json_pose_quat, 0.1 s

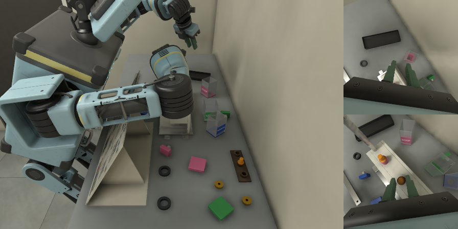R 415 166 152, 27 45 -85, 87 -50 1, 26. L 485 338 268, 32 32 -89, 71 -70 1, 26. Base. Camera 389 -760 690, 0 80 -60, 100 0 0
{"right": {"position": [0.415, 0.166, 0.152], "rotation": [0.131, -0.832, -0.484, -0.236], "gripper": 0.026}, "left": {"position": [0.485, 0.338, 0.268], "rotation": [0.087, -0.897, -0.375, -0.215], "gripper": 0.026}, "base": [0.000, 0.000, 0.000]}

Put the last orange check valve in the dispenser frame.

{"right": {"position": [0.417, 0.160, 0.178], "rotation": [0.124, -0.847, -0.459, -0.238]}}
